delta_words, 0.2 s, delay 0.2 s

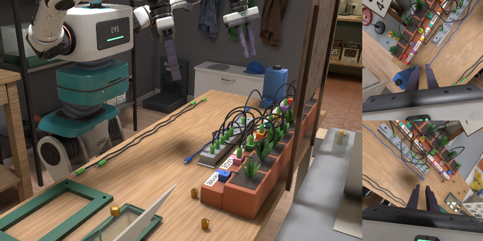R -7 302 1075, 25 92 -30, 5 -32 -95, 20. L 276 302 1427, 29 94 -15, -93 25 -26, 19. Base. Camera 1412, 1 38 92, 100 -2 0

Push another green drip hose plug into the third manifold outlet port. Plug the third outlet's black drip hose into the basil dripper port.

R left 76 down 14 near 31 tipnear 4 ccw 10 tipleft 14 L left 72 down 15 away 39 tipaway 14 cw 8 tipleft 2 B500500500
